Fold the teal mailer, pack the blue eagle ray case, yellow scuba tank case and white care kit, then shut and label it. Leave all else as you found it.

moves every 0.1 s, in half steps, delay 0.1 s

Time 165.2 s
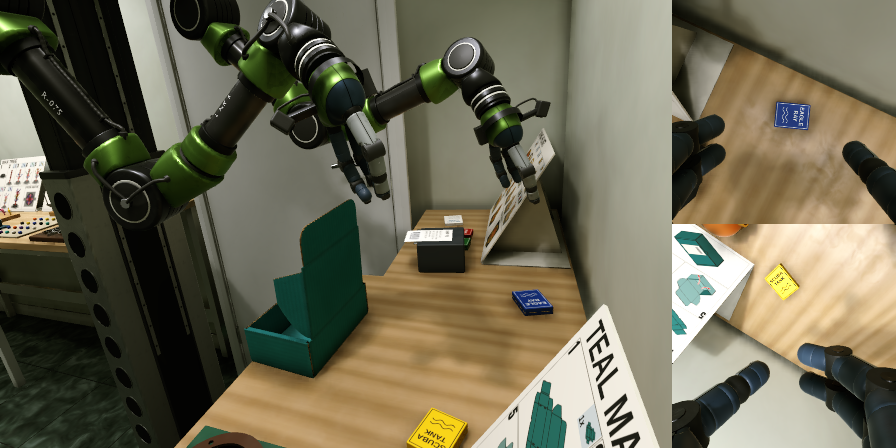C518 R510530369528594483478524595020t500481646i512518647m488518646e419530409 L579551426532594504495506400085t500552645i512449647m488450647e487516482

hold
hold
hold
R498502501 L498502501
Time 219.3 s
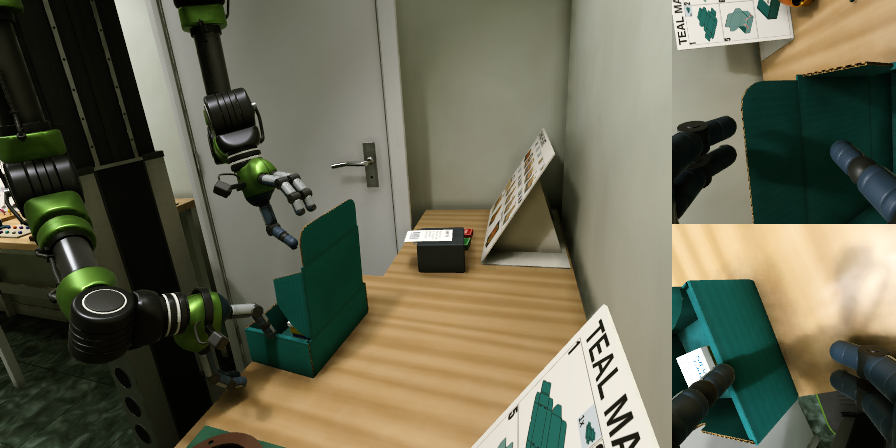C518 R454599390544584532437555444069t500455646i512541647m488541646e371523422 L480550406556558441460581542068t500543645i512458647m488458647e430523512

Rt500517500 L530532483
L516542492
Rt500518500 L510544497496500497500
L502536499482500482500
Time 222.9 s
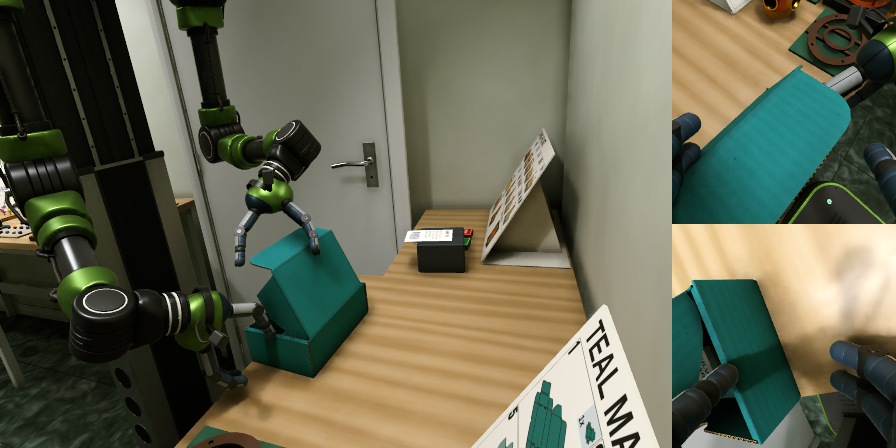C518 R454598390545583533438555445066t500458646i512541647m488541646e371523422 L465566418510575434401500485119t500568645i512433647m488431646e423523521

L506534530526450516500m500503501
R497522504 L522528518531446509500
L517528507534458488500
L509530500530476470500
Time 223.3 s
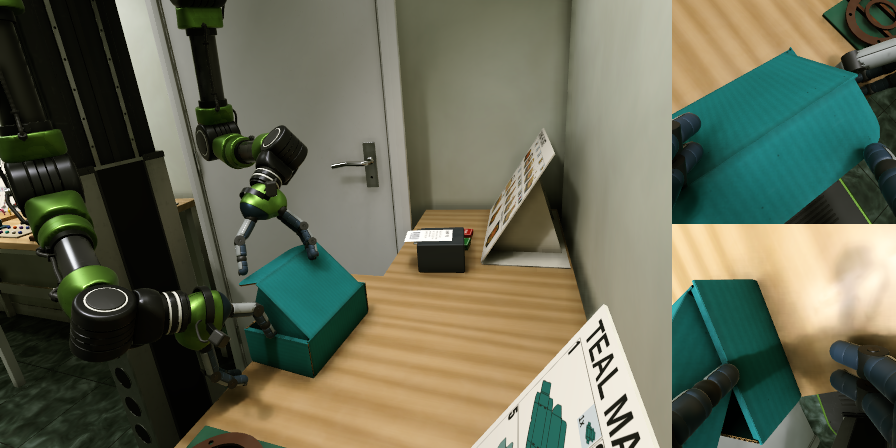C518 R454598390544583532437555445066t500458646i512541647m488541646e370523422 L466572424520585451409498459118t500568645i512433647m488433647e419522527

L513534491521490470500m500501500
L524538486
L535538481502500495500
L531538482m500499499
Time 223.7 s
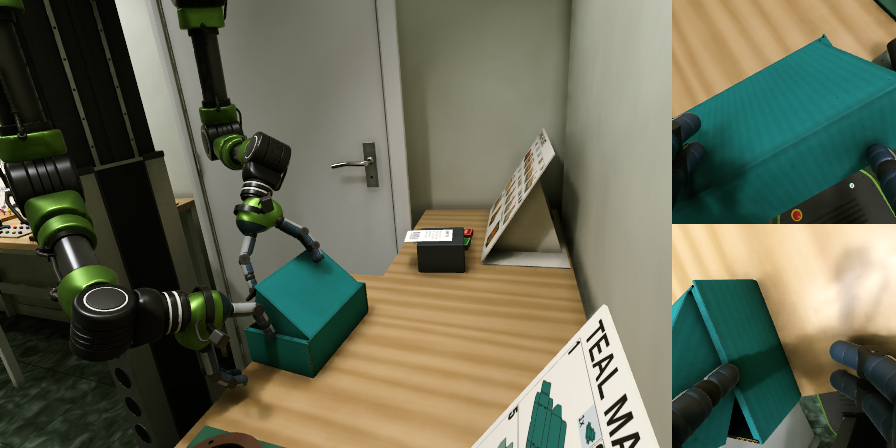C518 R454598390544584532437555445066t500458646i512541647m488541646e370523422 L468578423535586462413516454119t500569645i512433647m488434647e422522527

Rt500522497 L517534489501500497500t500498501
L500532500504500494500
L489532505506498490500t500497502m500499500
L481526511503498496500t500496502
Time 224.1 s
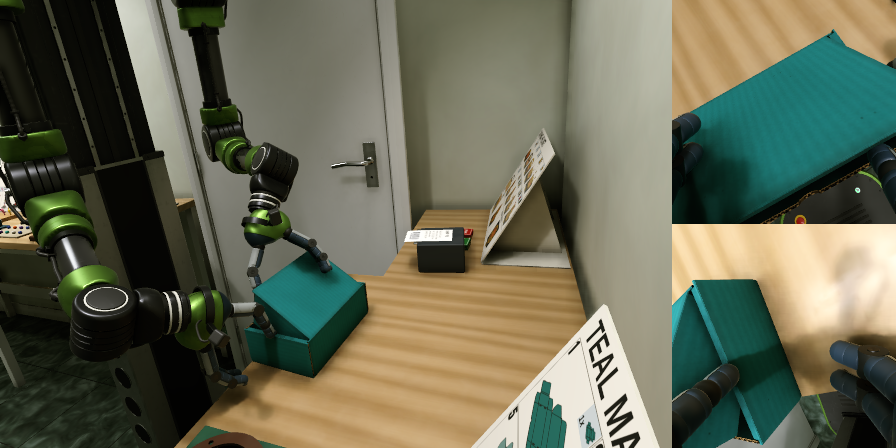C518 R454598390544584532437555445066t500458646i512541647m488541646e370523422 L471583422536585462413517455121t500571645i512433647m488433646e423522524

L473514518492498515500t500495502
L472500520484500530500
L480494514485498528500t500496501m500503501
Lt500500499m500504501
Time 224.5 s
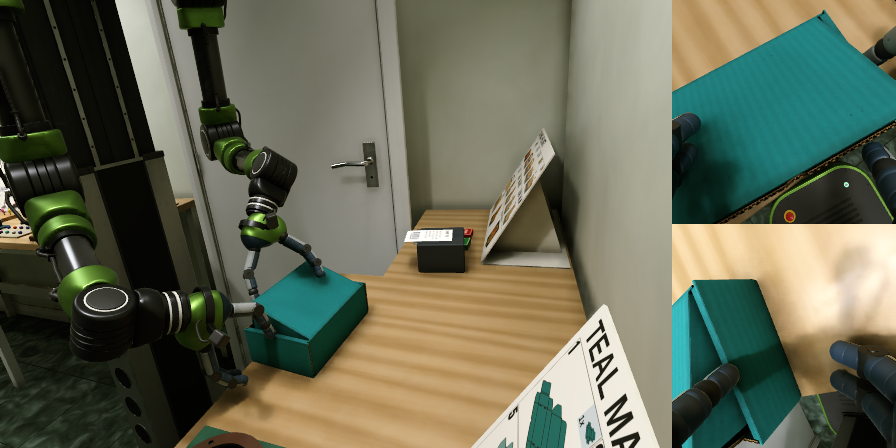C518 R454598390544584532437555445065t500458645i512541647m488541646e370523422 L466585425528586458411506454118t500566646i512433647m488430646e420522527

Lt500502499m500505502
Rt500521498 Lm500506502
Lm500507502
R497508504
R500474504 Lm500508502
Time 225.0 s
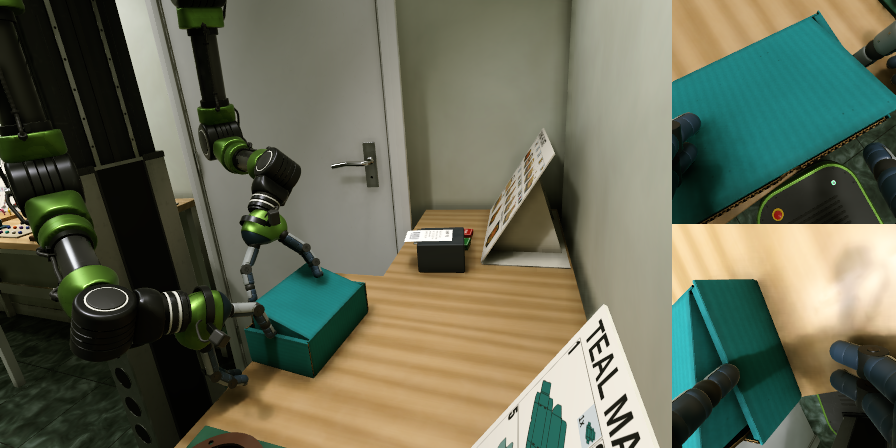C518 R454598390544584532437555445065t500458645i512541647m488541646e370523422 L466585425527586457412504453120t500568646i512433647m488429646e420522528

R497440499495500507500 L495506503500500504500m500509502
R486420476t500515498 L486516507495500509500
R478426464t500492501 L479526512493500512500m500508502
R479454470t500483502 L478534513
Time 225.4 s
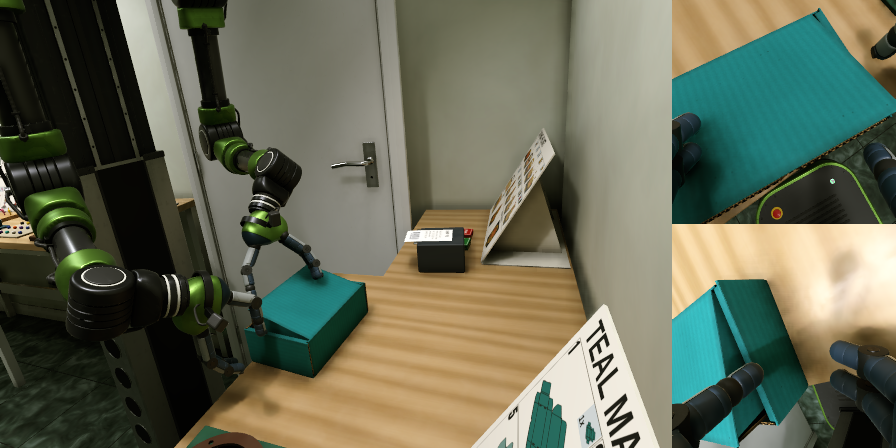C518 R454591389542585531436552444046t500478644i512541647m488541646e368523425 L465586425525587457412503453118t500568646i512433647m488433646e420522528

Rt500483501 L485530510495500509500m500505502
R496494497t500489500 L492520506
L497510504m500502501
Lm500501501
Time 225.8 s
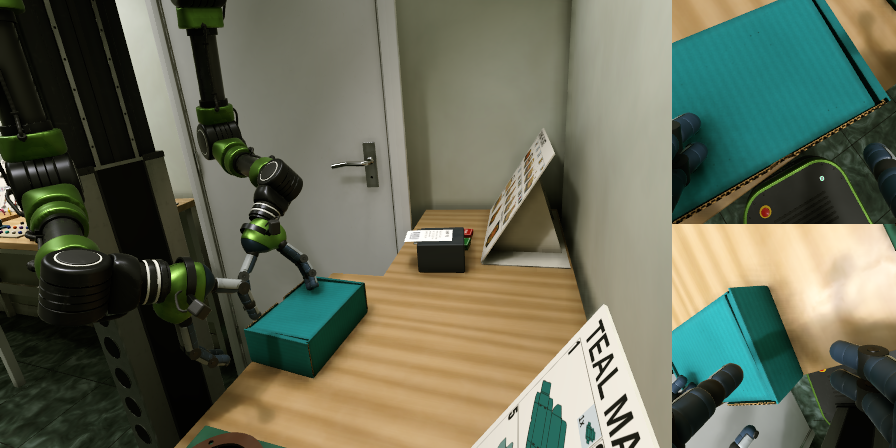C518 R451585385542586530436551443064t500460645i512541647m488541646e368523426 L463590426521586455412497453116t500568646i512433647m488436647e419521529

hold
Lm500500501
Lm500499500
hold
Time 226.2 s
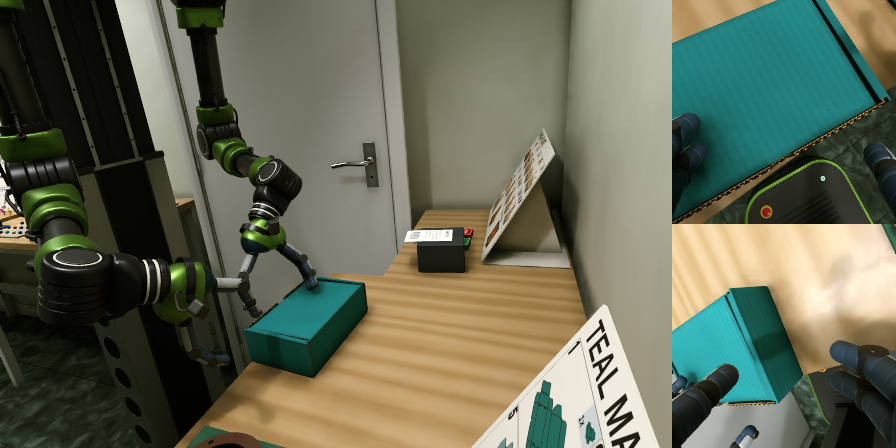C518 R451585385542586530436551443066t500458645i512541647m488541646e368523426 L462590426522587455411498454116t500568646i512433647m488436648e419521529

R504500503 Lm500498499
hold
Lm500497499
Lm500497499
Lm500496499
hold
Lm500495499
L496482506
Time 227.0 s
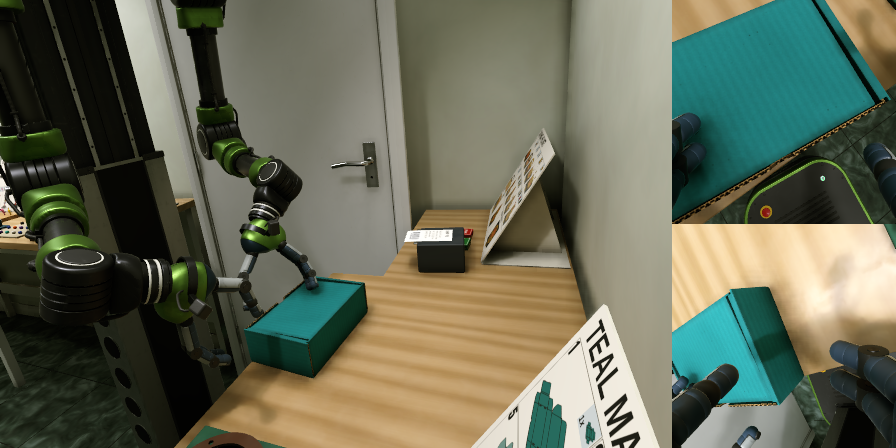C518 R452585385542586530436551443066t500458645i512541647m488541646e368523425 L462590426522587455411498454117t500568646i512433647m488435647e419521529

L489454510
L478418513
L468402520500500500500t500498500i500503500m500503500
L492420529505504491500i500502500m500503501
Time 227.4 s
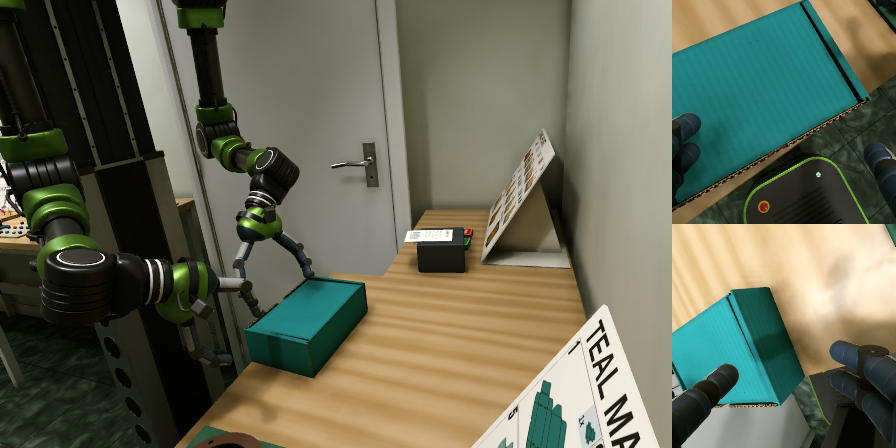C518 R452585385541586530435551443066t500458645i512541647m488541646e368523425 L460582428520587455411497454119t500568646i512433647m488431646e417521531

L532452538510508480500t500494501i500505501m500506501
L569482542514512473500t500495500i500505500m500506500
L586496544516514470500t500494500i500507500m500507500
L592500546517514467500t500498500i500499500m500501500
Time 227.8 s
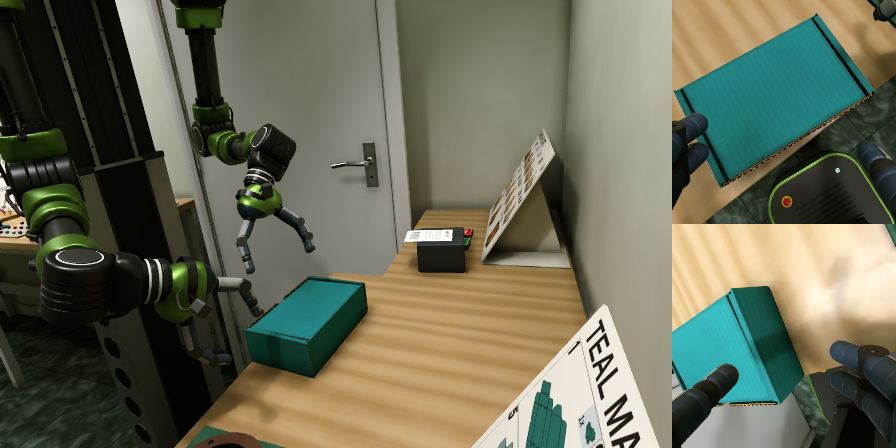C518 R452585385542586530436551443066t500458645i512541647m488541646e368523425 L466574434528586458410509458106t500562646i512439647m488438647e414520534

L592500546519514466500t500495501i500503501m500504501
L592498546521514465500t500496500i500505500m500506500
L592498546521514465500t500490499i500510499m500511499
R498500501 L593498548522514467500t500491499i500509499m500510499
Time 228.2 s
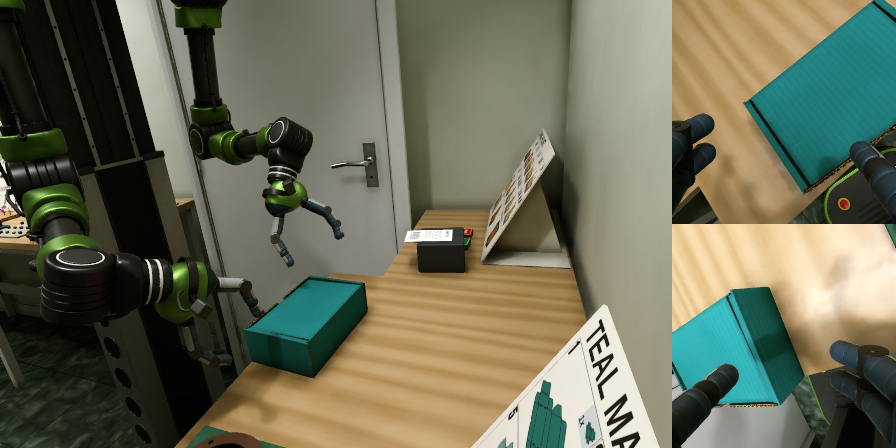C518 R452585385542586530435551443066t500458645i512541647m488541646e368523425 L482573442541584464410531468096t500557646i512444647m488444647e414520529

L593498548520514468500t500490500i500511500m500512500
L593498548520514468500t500489500i500512500m500511500
L590498547520514468500t500497500i500503500m500503500
L590498547522514467500t500499500i500501500m500502500
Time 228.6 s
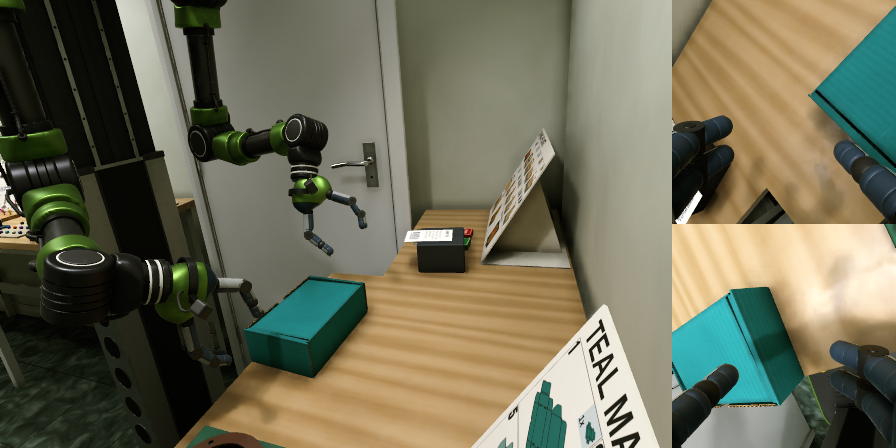C518 R452585385541586530435551443066t500458645i512541647m488541646e368523425 L499573450554579469416550481070t500544646i512457647m488458646e415521524

L593496548522514467500t500493500i500507500m500508500
L591496549523514469500t500488500i500512500m500512500
L593494548521514470500t500488500i500512500m500512500
L591496549521516470500t500489500i500512500m500511500
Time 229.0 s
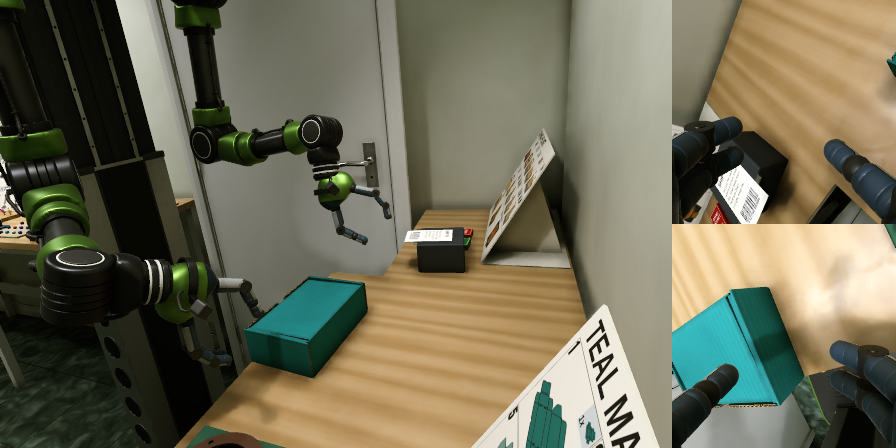C518 R452585385542586530435551443066t500458645i512541647m488541646e368523425 L515573459565571473425566495054t500536646i512464647m488466646e418522520

L593496548523516469500t500497499i500502500m500502500
L591494549523516469500t500498500i500502500m500501500
L590494547521514470500t500495500i500505500m500505500
L565496537516510479500t500495500m500505500
